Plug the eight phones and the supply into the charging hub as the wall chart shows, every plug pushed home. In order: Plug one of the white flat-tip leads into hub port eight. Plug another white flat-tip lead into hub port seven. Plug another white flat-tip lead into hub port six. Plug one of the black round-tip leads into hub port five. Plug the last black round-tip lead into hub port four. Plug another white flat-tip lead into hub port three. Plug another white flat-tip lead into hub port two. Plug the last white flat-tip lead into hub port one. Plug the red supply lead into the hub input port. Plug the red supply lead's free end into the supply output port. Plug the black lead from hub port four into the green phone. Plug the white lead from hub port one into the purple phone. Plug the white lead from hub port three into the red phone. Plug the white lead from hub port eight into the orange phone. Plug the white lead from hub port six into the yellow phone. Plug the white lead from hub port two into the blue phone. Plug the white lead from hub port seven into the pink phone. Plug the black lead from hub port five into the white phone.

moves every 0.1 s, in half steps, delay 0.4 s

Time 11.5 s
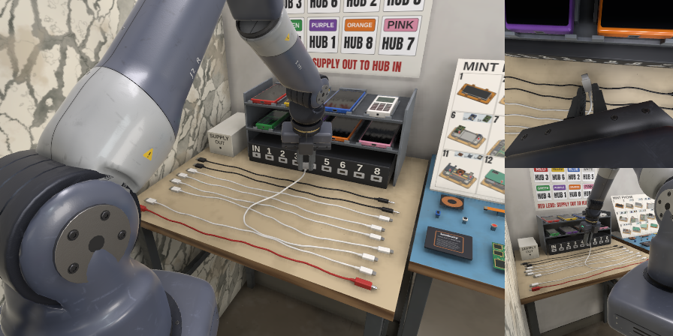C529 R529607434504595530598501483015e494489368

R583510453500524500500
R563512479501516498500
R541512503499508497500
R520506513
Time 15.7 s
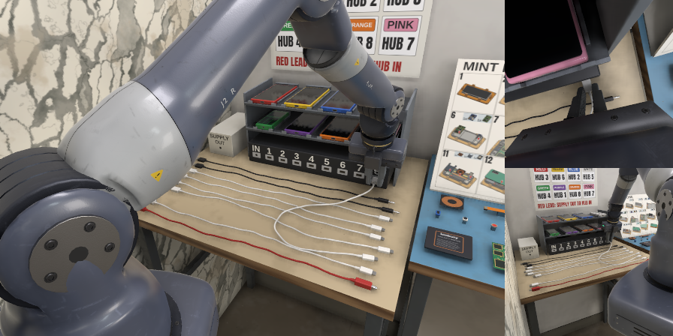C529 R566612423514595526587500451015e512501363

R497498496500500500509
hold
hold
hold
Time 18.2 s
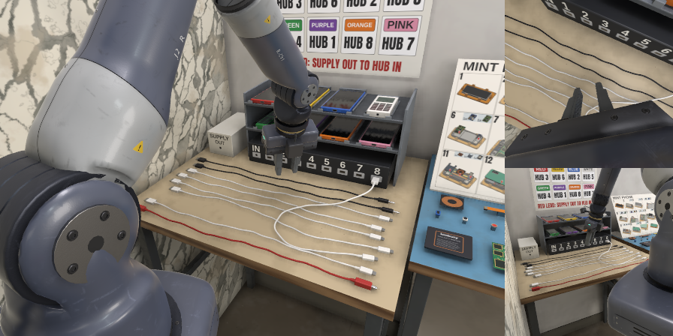C529 R507601423492595529596500527028e486479362

R398506514500464500500
R395508515500464500500
R396506513499464502500
R396506513501464503500
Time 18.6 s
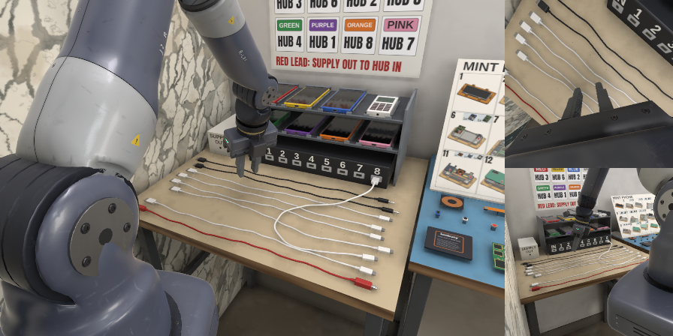C529 R487603426485595527587500549028e479478365

R398510514502464501500
R402514514500464500500
R420518515500470500500
R447524515501478503500
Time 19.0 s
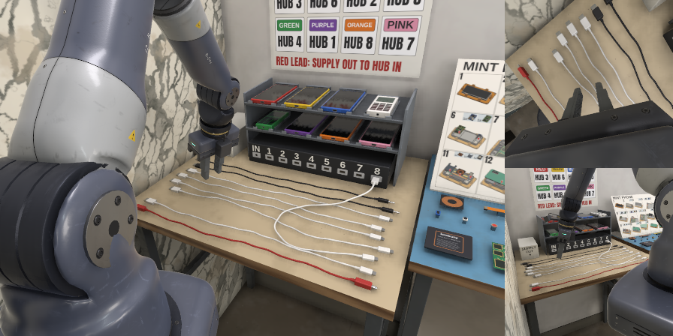C529 R464604429478595521571500571028e468479369

R469524511501486503500
R487514504
R495504502
R497502501
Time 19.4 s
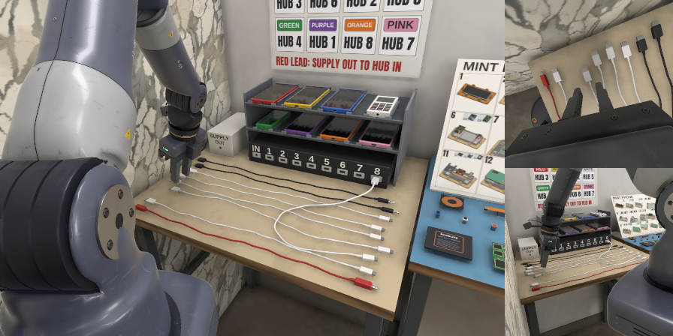C529 R444609433473595515550500586028e457484376

hold
hold
hold
hold
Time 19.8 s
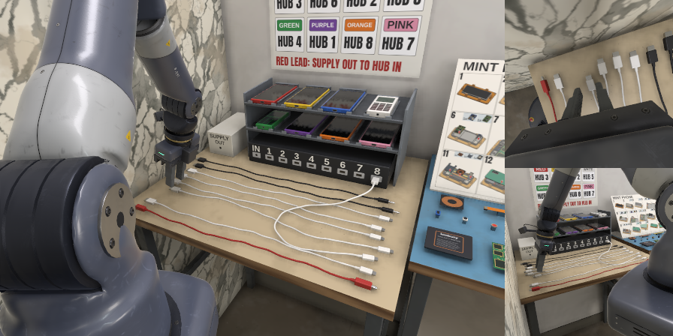C529 R442611434473595515548500588028e457486378

hold
hold
R503498499
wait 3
R500512500500498500496
R501524503500494500500
R501526503
R500522500
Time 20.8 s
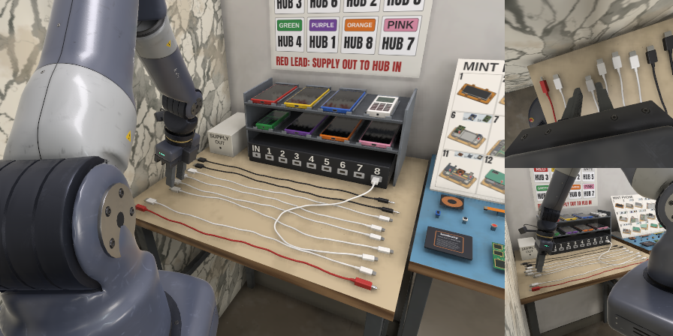C529 R442611434473595515548500588028e457486378

R500518500500498500500
R501516498
R501510498
hold
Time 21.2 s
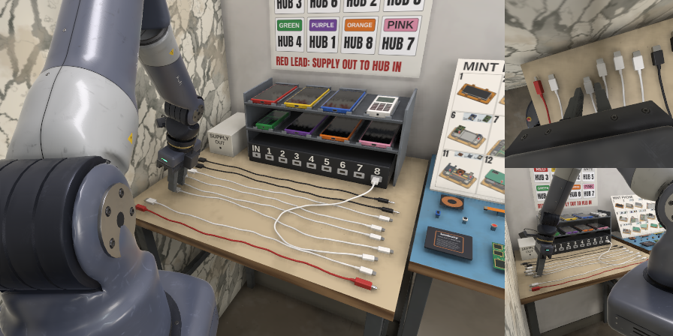C529 R442616435472595514546500589024e457490381

R499504497500500500476
hold
hold
hold
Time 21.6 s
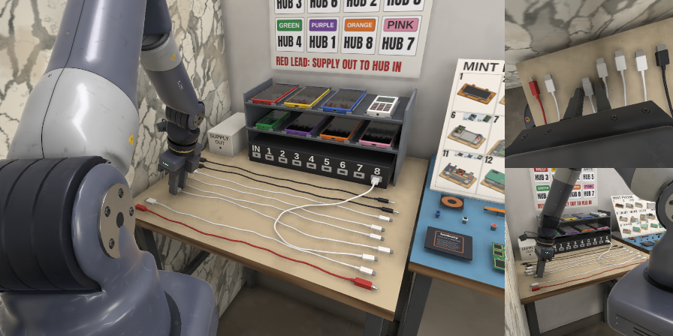C529 R442618435472595514545500589023e457491382

hold
hold
R505488503498506499500
R511470513498512499500
R526456532500520500500
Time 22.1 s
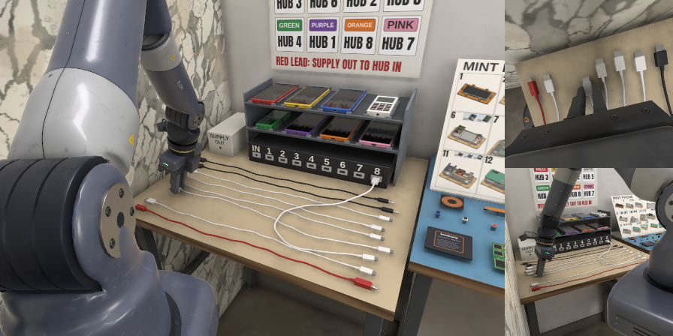C529 R442618435472595514545500589015e457491382

R539454545502530501500
R549458553500534500500
R554462553500534500500
R559470547500536500500
R565478540500536500500
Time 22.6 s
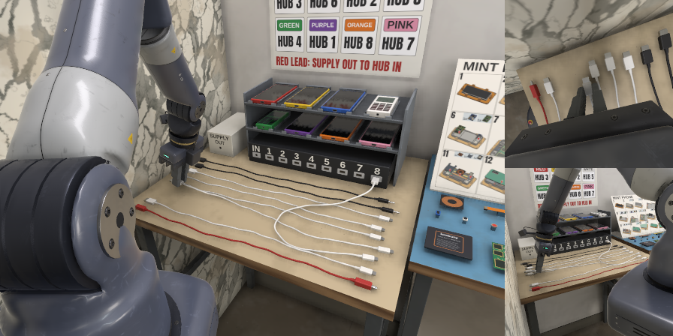C529 R444613439474595516553500585015e458489380

R572488531501534498500
R581496526503536499500
R584500512503536499500
R588502496500534500500
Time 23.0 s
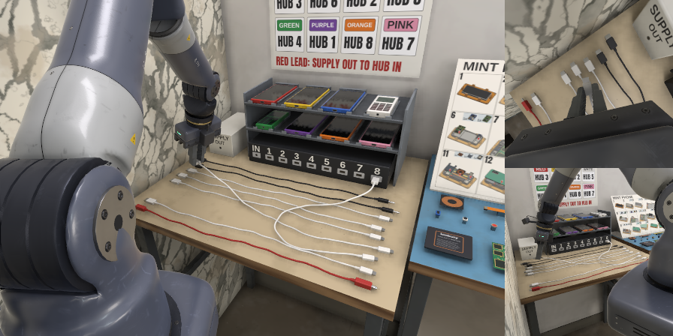C529 R458605451479595523575501566015e464489379

R592502483500536500500
R595504473500536500500
R595506466501534498500
R596508460499534497500
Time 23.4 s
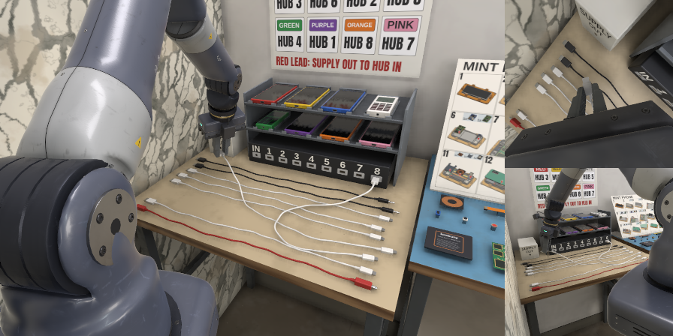C529 R473604456485595527589500546015e469490380

R597508453498536499500
R593506452500534500500
R592508449500532500500
R592508449501532498500
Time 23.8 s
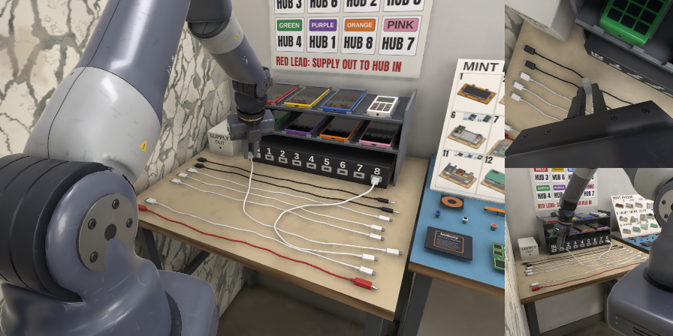C529 R496605450494595531598500518015e480490376

R591508446501532498500
R590508445498532499500
R591508446498532499500
R591508446500532500500
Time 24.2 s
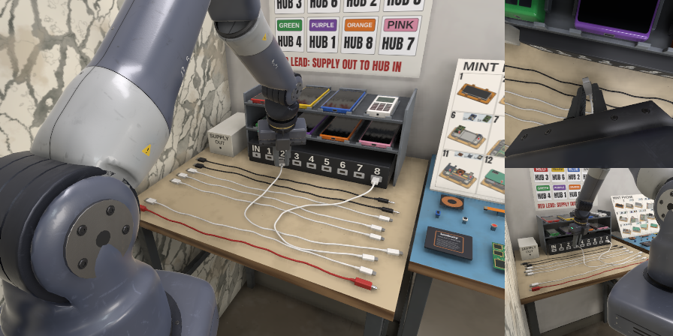C529 R514607442501595531600501496015e487490372

R588508449500532500500
R582508455501528498500
R566510478501520498500
R542512502498510499500
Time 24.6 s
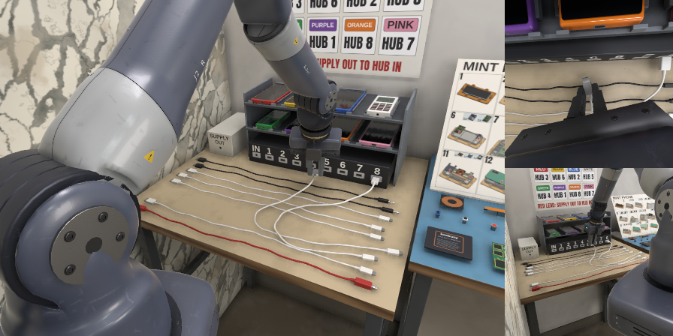C529 R534609430508595529596500472015e497491367

R522508514498504499500
R508502511
R502498505
R501498503
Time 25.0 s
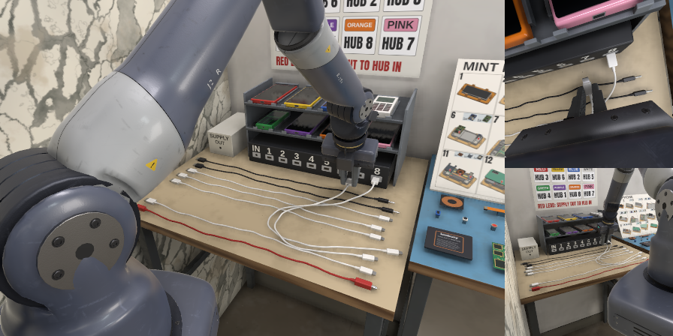C529 R552611422514595528588501453015e505494363

R501498503
hold
hold
hold
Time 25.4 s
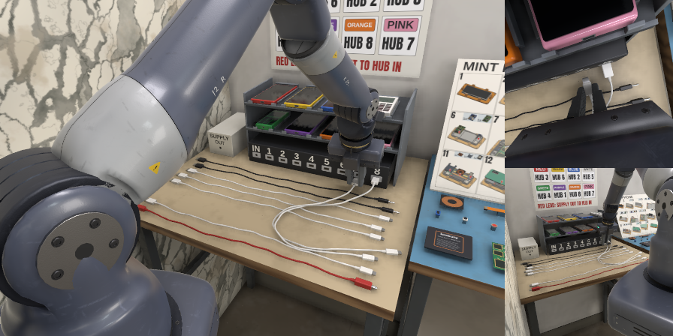C529 R555613424515595527588500452015e506497365

hold
hold
R498498499
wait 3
R503498504
R504498509
R505498512
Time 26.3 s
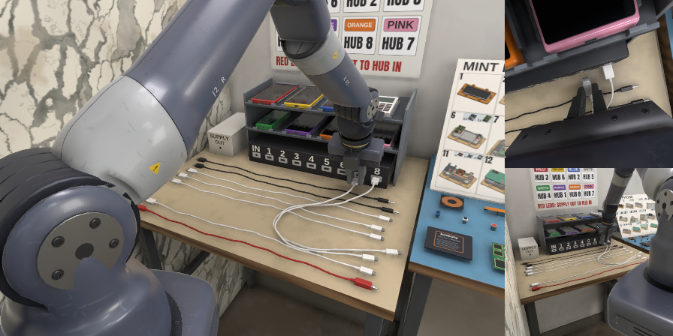C529 R555613425515595527588500452015e506497365

R504498509
R505498507
R503498508
R504498509
R505498512
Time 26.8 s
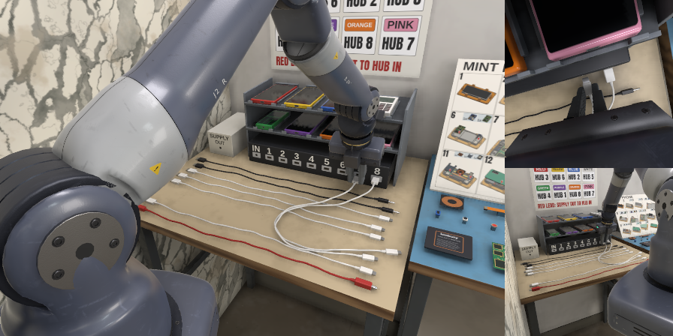C529 R556612427515595527588500452015e507498366

R509498514
R508498515
R507498513
hold
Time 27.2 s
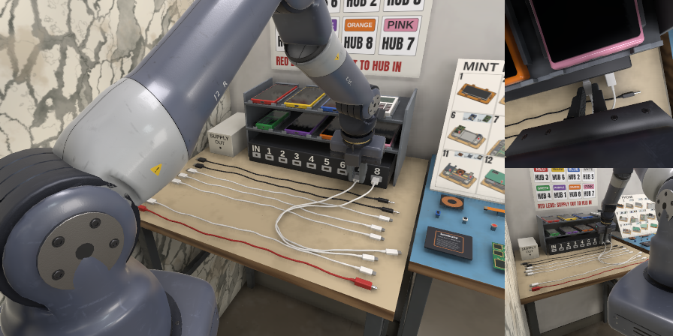C529 R557612428514595526588500452015e507499367

R501498503
R497498496
R496498495
hold
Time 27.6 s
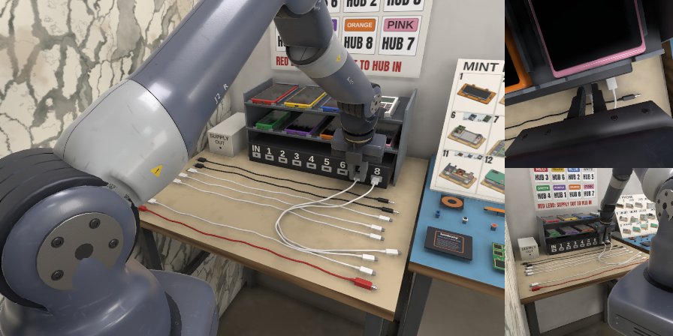C529 R557612429514596526587500452015e507501367

hold
R497498496500500500515
R497498496500500500509
hold
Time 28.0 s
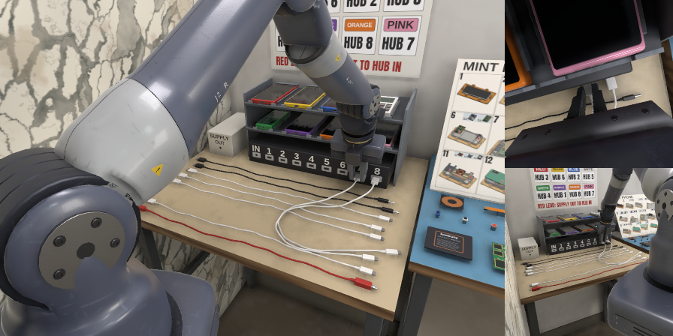C529 R557612429515595527588500452015e507500367

hold
R495488493
R489468483500496500500
R479450475500488500500
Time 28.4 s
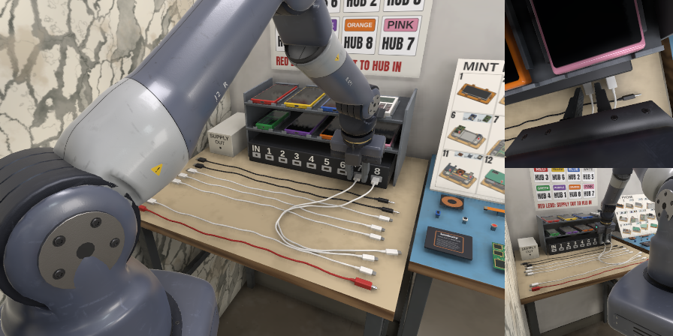C529 R557612429515595527587500452024e507500367

R465444468500476500500
R445454476499468502504
R424474494499464502500
R409490511500464500500
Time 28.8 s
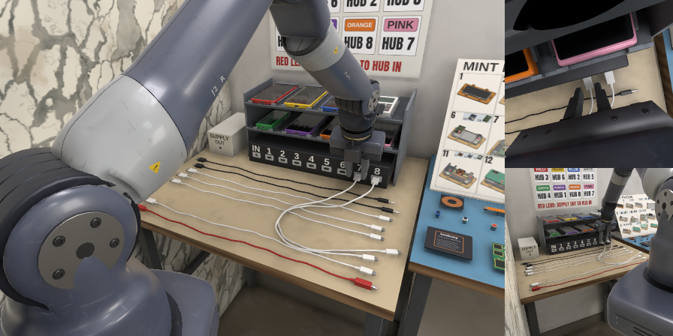C529 R556608427515595527589500454024e506497365

R400496518500464500500
R399500520500464500500
R399500520499462502500
R399502520501464503500
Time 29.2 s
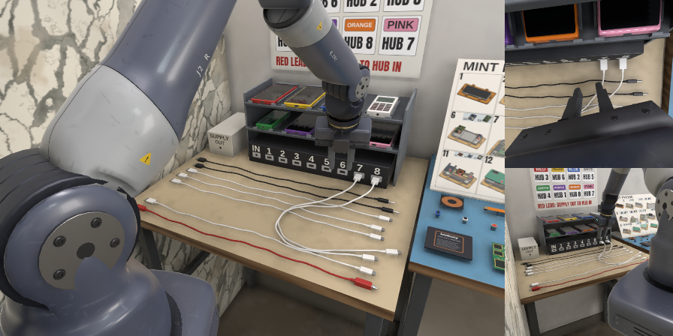C529 R540600424507595530598500479028e498485361

R401502521502464501500
R398502519500464500500
R400502518500464500500
R400504518499464502500
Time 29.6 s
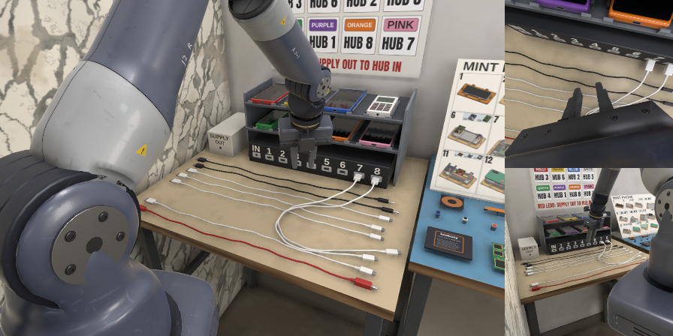C529 R521600428499595530600500503028e491482363

R402504519499464502500
R400506518502462501500
R399506517502462501500
R400506518499464502500
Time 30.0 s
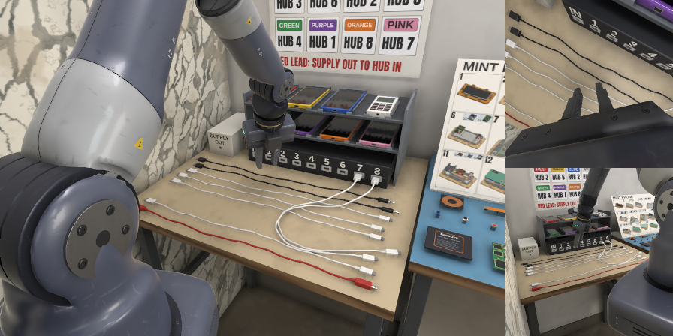C529 R499601432491595529595499530028e482481366

R400506518499464502500
R403506517502464501500
R403506517502464501500
R402510519500464500500
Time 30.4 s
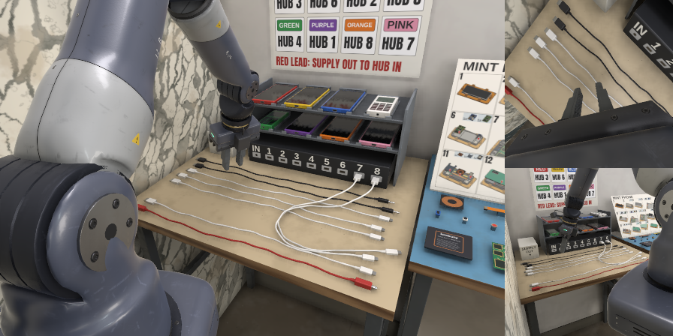C529 R477603436483595526583500555028e474481370

R409512518500466500500
R425518518499470502500
R447526515501478503500
R471524512502488501500
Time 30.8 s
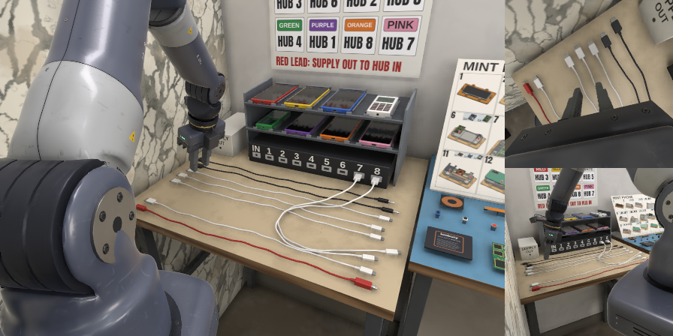C529 R453605441477595519563500578028e461484376

R486512506
R496504500
R498502499
hold
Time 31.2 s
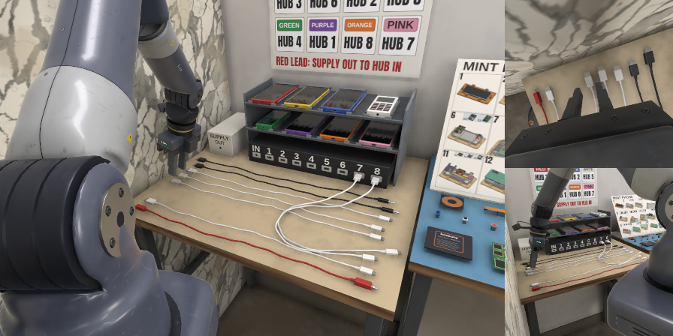C529 R441610444473595515549500587028e456489380

hold
hold
hold
hold
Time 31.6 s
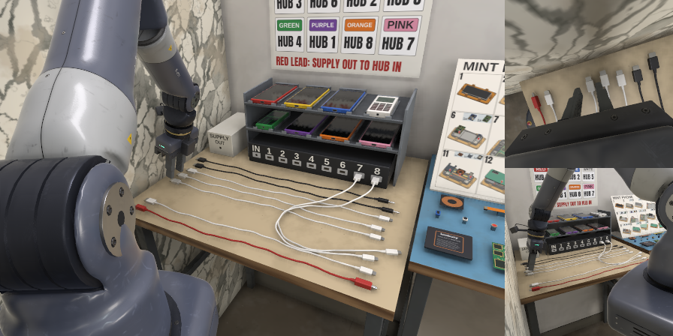C529 R439611445473595515549500587028e455491382

hold
R503498499
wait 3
R501512498500500500496
R501526498
R501526498500502500500
R500520500
R501518498
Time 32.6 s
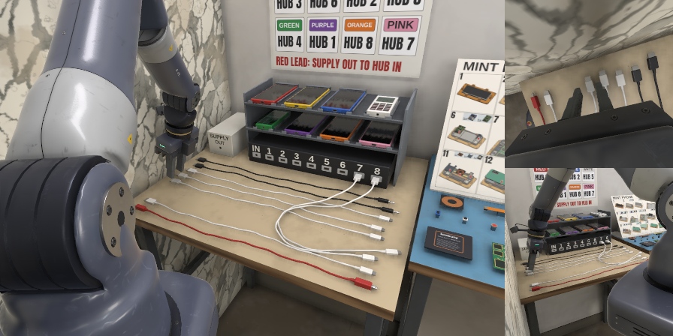C529 R440611445473595515549500587028e455491382

R501516498
R501508498
R501504498500500500477
hold
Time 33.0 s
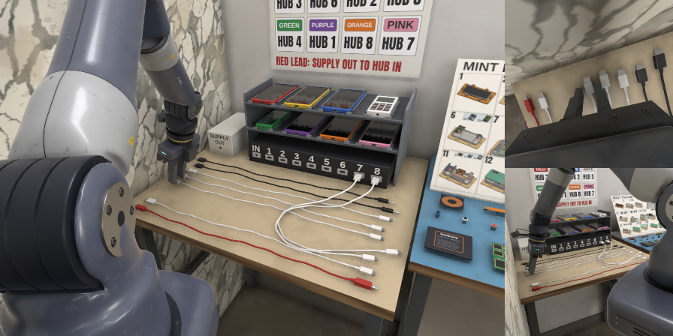C529 R440616445473595515549500587024e455494384

hold
hold
hold
hold
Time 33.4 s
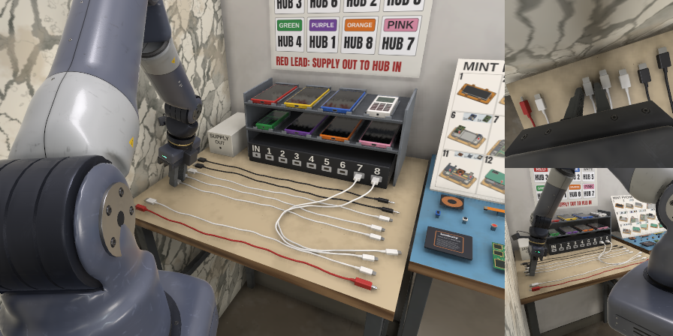C529 R440618445474595515550500587018e455495385

R505486503499504502500
R513470514499510502500
R527458530500522500500
R541458542500530500500
R550462546500534500500
R557468543501536498500
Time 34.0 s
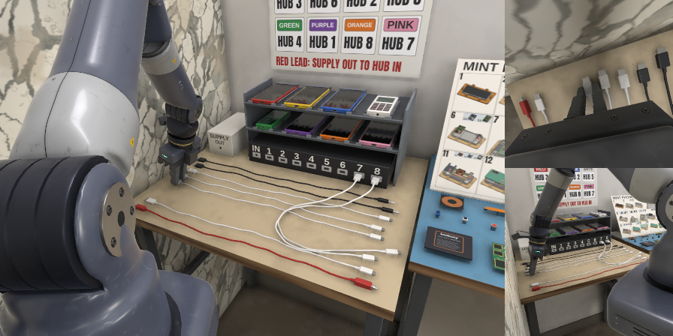C529 R441616446473595516551500586015e456494384

R566478534501536498500
R574486527500536500500
R579494517500536500500
R583500505501536498500
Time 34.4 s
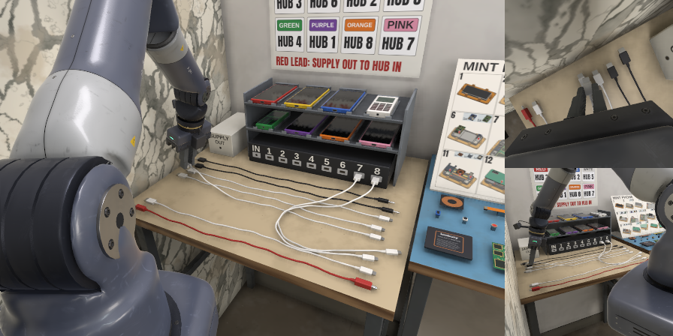C529 R450608455477595521569501572015e460493383

R585502488501536498500
R592502476500538500500
R591504468500536500500
R592504462501536498500
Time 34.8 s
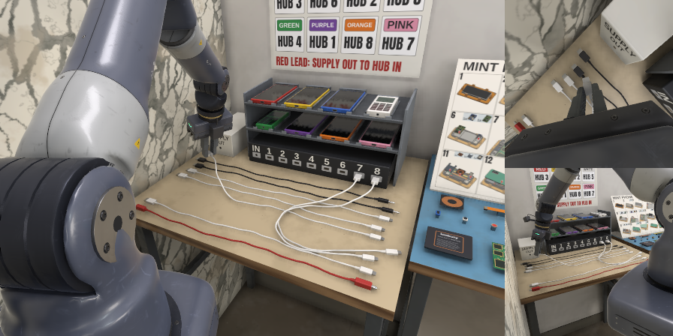C529 R464606461483595525585501553015e465494383

R593504456501536498500
R596504451500536500500
R594506450500536500500
R592504449500536500500
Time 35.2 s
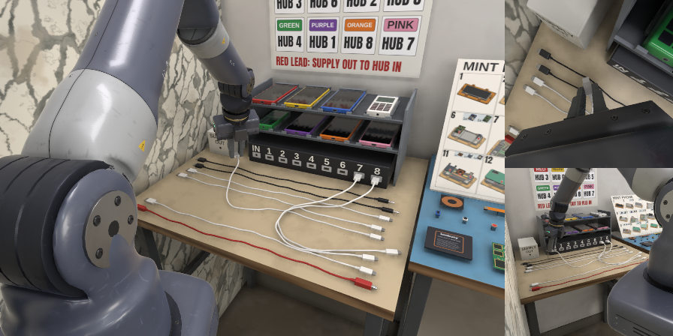C529 R485607456492595530597501525015e475492380

R594504445500536500500
R594506445499536497500
R592506444499534497500
R592506444500534500500
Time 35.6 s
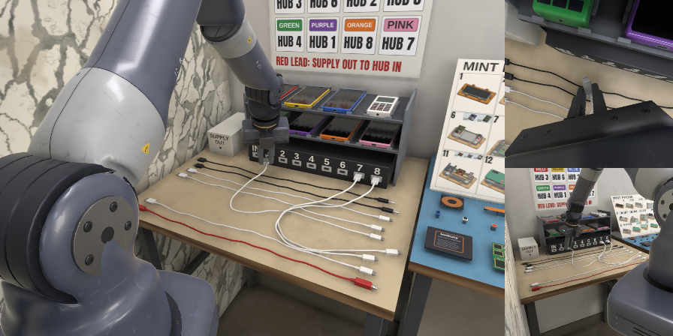C529 R506608446500595531600501498015e485491375

R593506447500534500500
R588506453498532499500
R567508476498524499500
R542512502501512498500
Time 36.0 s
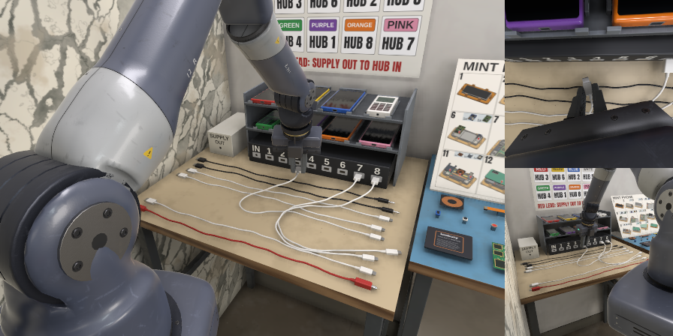C529 R527610435509595530596500471015e494491369

R523508512501506498500
R511500510
R501498507
R500498504
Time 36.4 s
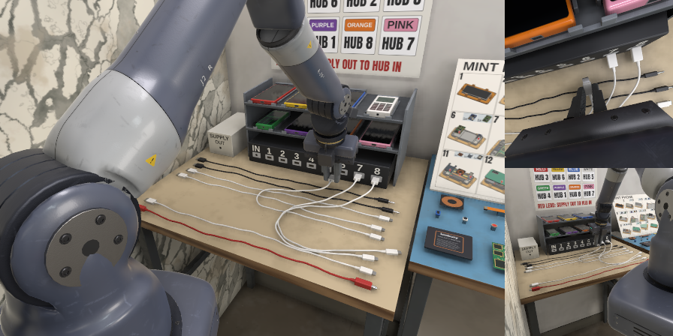C529 R544612428514595527588500453015e501494367

hold
R500498500
hold
hold
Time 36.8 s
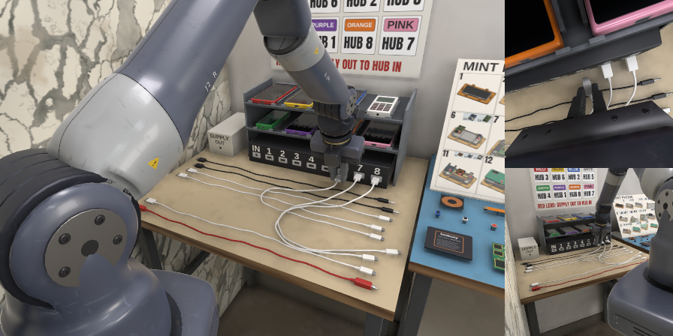C529 R546613430515595527587500451015e501496368

hold
hold
hold
R498498499
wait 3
R501498503
R504498509
R506498510
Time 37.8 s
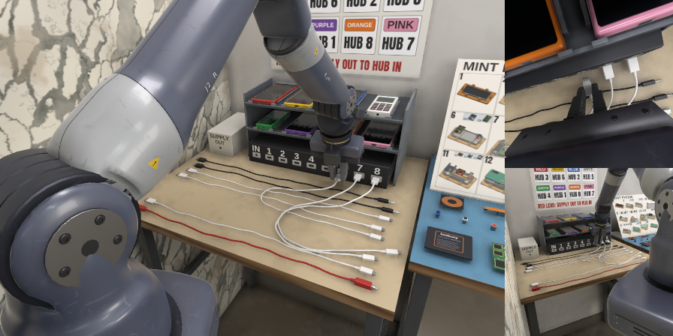C529 R546612430515595527587500451015e501496368

R504498509
R503500506
R504498509
R506498510
R505498512
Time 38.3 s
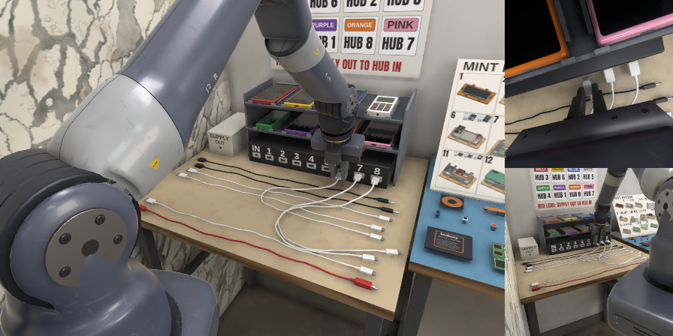C529 R547612432515595527587500451015e502497369

R507498513
R508498515
R507498513
hold
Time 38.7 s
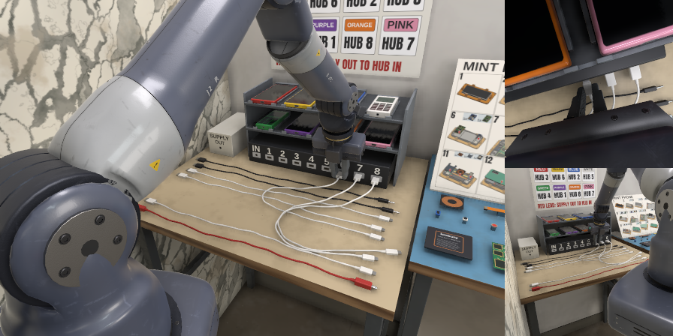C529 R547612433515595526587500451015e502498370

R501498503
R497498496
R497498494
hold
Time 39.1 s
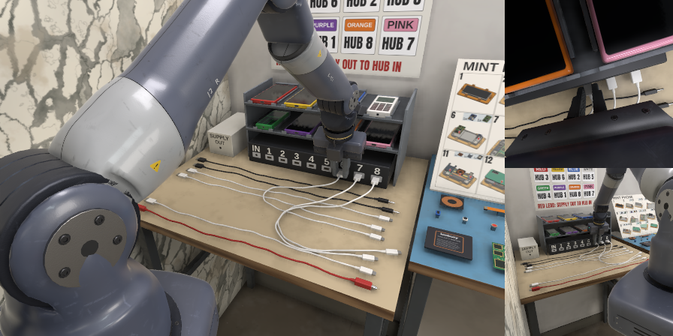C529 R548612435514596526587500451015e502499370

hold
R497498496499500502514
R497498496499500502509
R497498496
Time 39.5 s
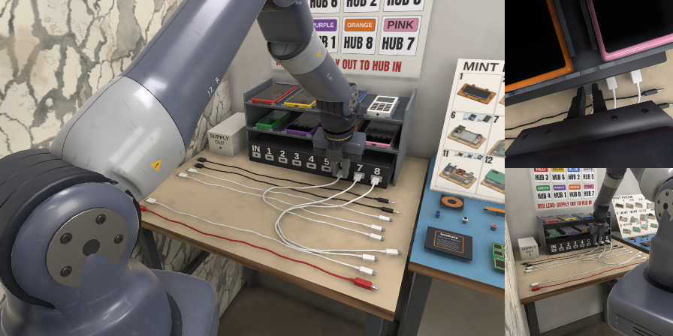C529 R548612435515595527587500451015e502498370

hold
R495488493500498500500
R490468484500496500500
R482452475500488500500
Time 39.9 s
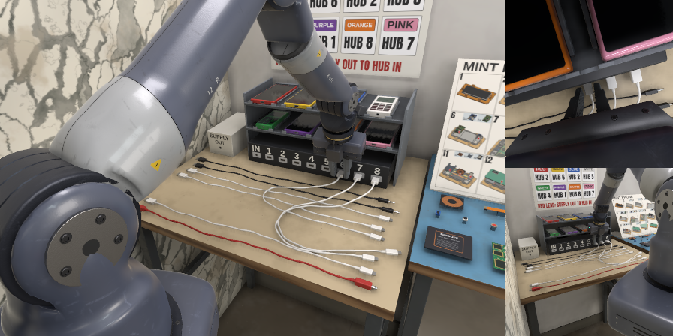C529 R548612434515595527587500451024e502498370

R469446468500474500500
R454454476500466500504
R439472495500466500500
R424488512500464500500
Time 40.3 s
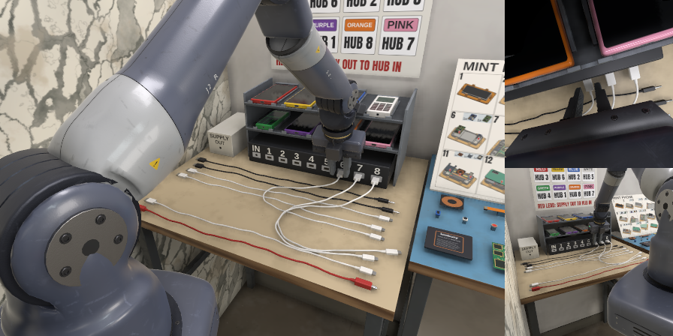C529 R546608432514595527588500453024e500493367

R417496520500464500500
R414500523500464500500
R416502524499464502500
R414500527499462502500
